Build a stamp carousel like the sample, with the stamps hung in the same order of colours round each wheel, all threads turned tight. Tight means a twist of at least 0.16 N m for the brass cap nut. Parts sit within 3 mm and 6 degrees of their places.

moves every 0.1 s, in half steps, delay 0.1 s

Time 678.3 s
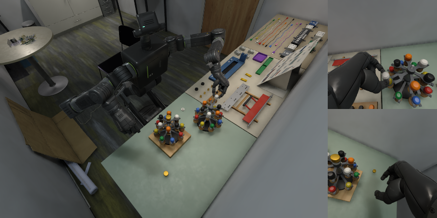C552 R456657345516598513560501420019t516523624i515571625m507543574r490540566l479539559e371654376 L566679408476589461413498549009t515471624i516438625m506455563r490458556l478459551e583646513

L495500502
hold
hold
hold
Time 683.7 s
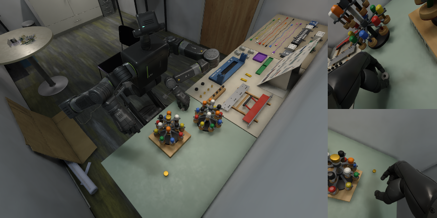C552 R456657345516598513560501420019t516523624i515571625m507543574r490540566l479539559e371653376 L519723419500600500413500549010t515471624i515435626m506457574r490460566l478461560e565655465

Lt501493498i501508498m500500498r500500498l501500498
Lt501489497i501512497m500500497r500500497
Lt501489497i501511497m500500497l501500497
Lt501489497m500500497r500500497l501500497
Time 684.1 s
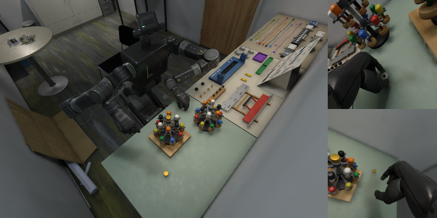C552 R456657345516598513560501420019t516523624i515571625m507543574r490540566l479539559e371653376 L519723419500600500413500549008t515470624i515438625m506457571r490460563l479461557e565655465

Lm500500497r500500497
L501500503t501489497m500500497l501500497
Lm500500497r500500497
hold
Lm500500497r500499497l500500498
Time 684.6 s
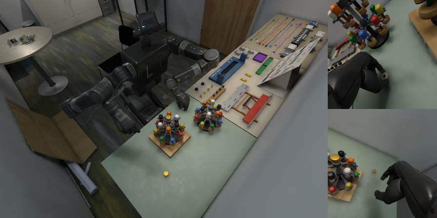C552 R456657345516598513560501420019t516523624i515571625m507543574r490540566l479539559e371653376 L519723419500600500413500549008t515470624i515438625m507456567r490460559l479461554e565655465

hold
L501490503m500500497l500499498
L502472501
L510444494m500499498r500499499l500499499e504462509
L522420485e510444519
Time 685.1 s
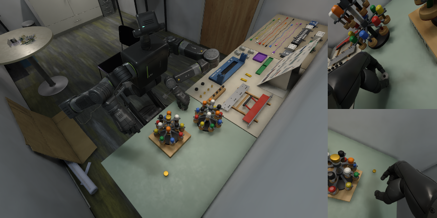C552 R456657345516598513560501420019t516523624i515571625m507543574r490540566l479539559e371653376 L519720419500600500413500549008t515470624i515438625m507456564r490459557l479460552e566652466

L533404477
L538398475r499499499l500499499
L541396474e505426532
L539396474e498414533
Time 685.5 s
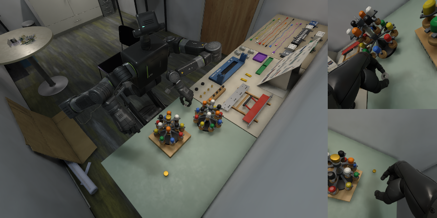C552 R456657345516598513560501420019t516523624i515571625m507543574r490540566l479539559e371653376 L525702414500600500413500549008t515470624i515438625m507455563r490458556l478459551e568640472

Re500502500 L540394472500500500500e495424531
L540396472e495444527
L548406467
L557414458
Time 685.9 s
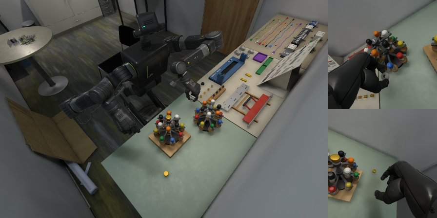C552 R456657345516598513560501420019t516523624i515571625m507543574r490540566l479539559e371653376 L533683408500600500413500549008t515470624i515438625m507455563r490458556l478459551e567628478

L566428449
L574440442
L576460439
L576482439e490504481
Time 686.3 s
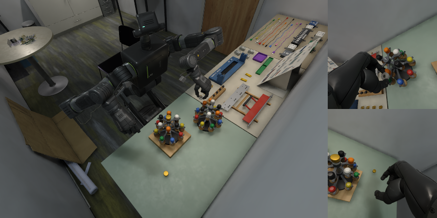C552 R456657345516598513560501420019t516523624i515571625m507543574r490540566l479539559e371654376 L546670398500600501413499549008t515470624i515438625m507455563r490458556l478459551e566626477

L561506451
L536526472
L512530491
L503518499
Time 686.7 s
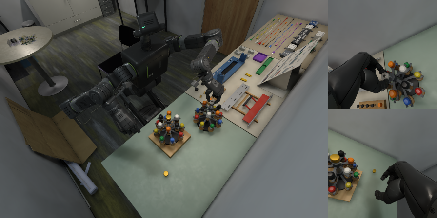C552 R456657345516598513560501420019t516523624i515571625m507543574r490540566l479539559e371654376 L556672389500600501413499549008t515470624i515438625m507455563r490458556l478459551e566629475

hold
L500500504498500499500
hold
hold
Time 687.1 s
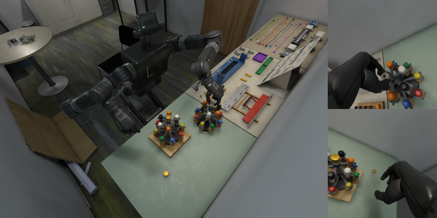C552 R456657345516598513560500420019t516523624i515571625m507543574r490540566l479539559e371654376 L556673389500600500413500549008t515470624i515438625m507455563r490458556l478459551e566629475

L499500502
L499502502
L499502502503500499500
hold
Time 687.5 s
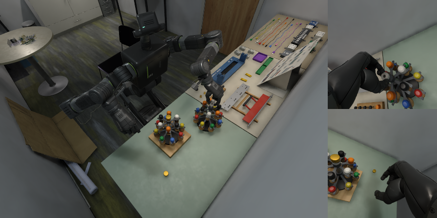C552 R456657345516598513560501420019t516523624i515571625m507543574r490540566l479539559e371654376 L556674389500600500413500549008t515470624i515438625m507455563r490458556l478459551e566630475

L499498502500500500500
hold
hold
hold
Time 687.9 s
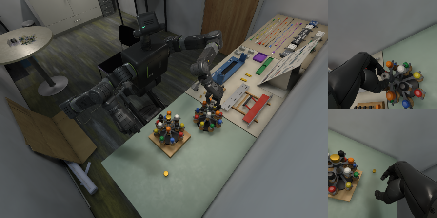C552 R456657345516598513560501420019t516523624i515571625m507543574r490540566l479539559e371654376 L556674389500600500413500549008t515470624i515438625m507455563r490458556l478459551e566630475

L501498503499500502500
L501500503
L501504503
L501506503
L501506503
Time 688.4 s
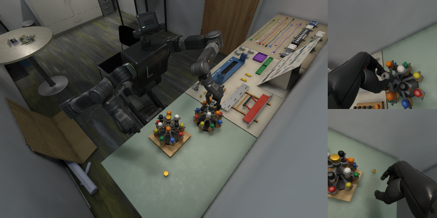C552 R456657345516598513560501420019t516523624i515571625m507543574r490540566l479539559e371654376 L556674389500600500413500549008t515470624i515438625m507455563r490458556l478459551e566630475

hold
hold
hold
L500504504
L500510504t501491498i501508498r500499500
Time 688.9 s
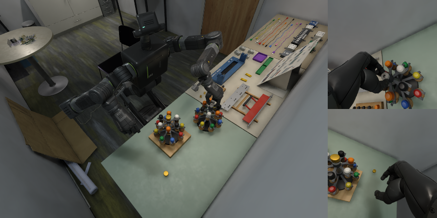C552 R456657345516598513560501420019t516523624i515571625m507543574r490540566l479539559e371654376 L556675389500600500413500549008t515470624i515438625m507455563r490458556l478459551e567631475

L501514503502500501500t500497499i500503499
L499510502t500501500i500499500r500501500
L499506502i500499500r500501500
Lt500502500i500498500
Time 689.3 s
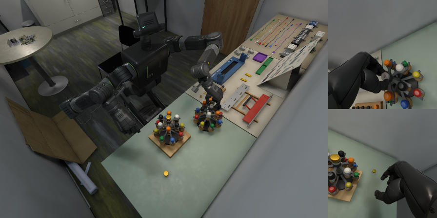C552 R456657345516598513560501420019t516523624i515571625m507543574r490540566l479539559e371654376 L556678389499600501413499549010t515471624i515436626m507455563r490458556l478459551e567632474

Lt500502500i500498500
Lt500506500i500493500m500500502r500500501l500501501
Lt500506500m500502504r500502503l500501503
Lm500502507r500501506
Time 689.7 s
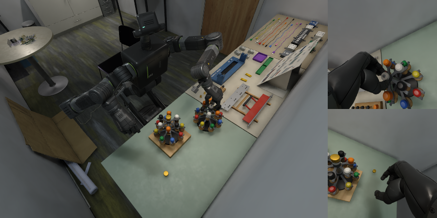C552 R456657345516598513560501420019t516523624i515571625m507543574r490540566l479539559e371654376 L556678389499600501413499549016t515475624i515432626m507455564r490459557l478459551e567632474

Lm500501507r500501504l501501506
Rt499499500i500502501m500500501 Lm500500506r500500503
Rt499492502i501509502m499501510 Lm499499504r500500502l501500502
Rt499479502i502521502m498514535 Lr500500502l500500502
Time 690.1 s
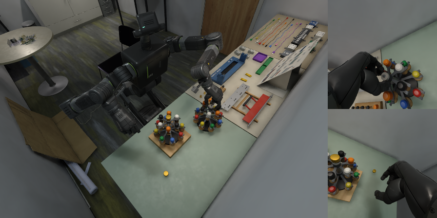C552 R456657345516598513560501420020t515522624i515572626m507543575r490540566l479539559e371654376 L556678389499600501413499549020t515478624i515428626m507457572r490460562l479461557e567632474

Rt500473500i505528499m498542547 Lm500499502r500500502
Rt501473497i507524497m499554540 Lr500500502
Ri507515497m501545518 Lm500500501r500500502l500500501
Rm502528503 Lr500500502l501500501
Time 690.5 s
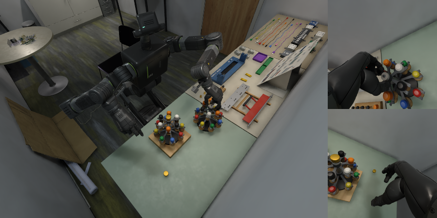C552 R456657345516598513560501420086t515493625i521602625m504587625r490540566l479539559e371654376 L556678389499600501413499549021t515478624i515428626m507456574r490460564l478461558e567632474

Rt500497499m502513499
hold
R504504497497500501500t500505501i500491501m500492499 L505492512
R513518489496502503500t500511501i500486501m500488500 L513484527498500499500
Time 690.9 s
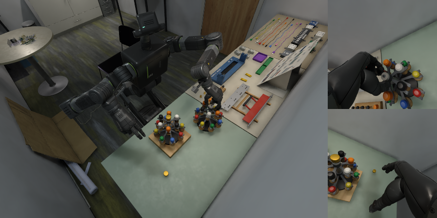C552 R456657345516598513560501420096t515488623i524606624m506605625r490540566l479539559e371654376 L556678389499600501413499549021t515478624i515428626m506457574r490460566l479461559e567632475

R526540478498504504500t500515501i500486501m500488500 L524476552
R537558465497508505500t499513500i500488500m500488500 L535472578496502500500e535486574
R545572454496510507500t499512500i500488500m500488500 L542472595496502503500e542490595
R550580450493512508500t500513500i500489500m500488500 L542474607494504503500e541496609
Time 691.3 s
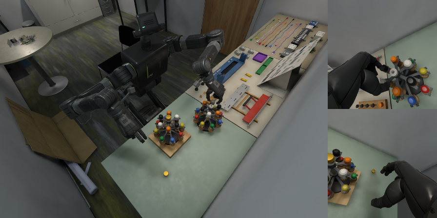C552 R461666339513599511557501418070t515504624i524588626m506589625r490540566l479539559e373652374 L561674399500600499413500550021t515478624i515428626m506457574r490460566l479461559e573630488

R551584448493512508500t500514500i500489500m500488500 L541478609495504504500e539508617
R551582448494512506500t500511500i500495500m500495500 L541476609495504504500e530508621
R551582448494510506500t500503500i500495500m500495500e547474473 L543478610495504504500e521514621
R551584448494510506500t500502500i500497500m500497500 L543480610495504504500e515520624
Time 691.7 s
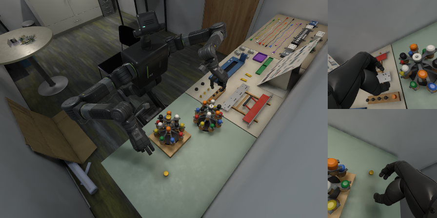C552 R471682328509599507551502414044t515518624i524577626m506577625r490540566l479539559e381649369 L569670420497600495414500552021t515478624i515428626m506457574r490460566l479461559e580632511

R551578448493512508500m500498500 L543476610495504504500e505522621
R550584450493512508500t500506499i500496499m500497499r500501498l500500499 L542478611495504504500e497528623
R550580450493512508500t501500500i500499500m500499500r500501500l500500501 L541478609496504503500e489530621
R548580449494510506500t500504500i500498500m500497500l501500500 L541478609496504503500
